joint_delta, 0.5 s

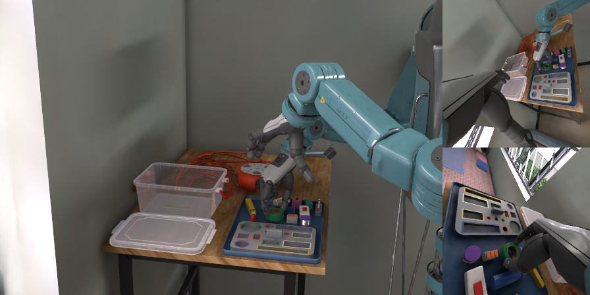R joints 20 13 -36 102 23 -67 -6, 438 -41 37, 1 1 -100, 71 70 1, 22, tips 15 21 124, 16 73 125, 6 44 66. L joints 32 58 -25 131 66 -74 6, 405 216 224, 0 0 -100, -71 71 0, 96, tips 15 36 106, 21 -129 107, 4 -130 108. Torso joints 322. Base. Camera 320 1250 598, 18 -94 -30, -98 -20 1

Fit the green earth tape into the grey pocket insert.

R589490478470601441417485t501516497i502485497m500501497 Lt500500501m500500500
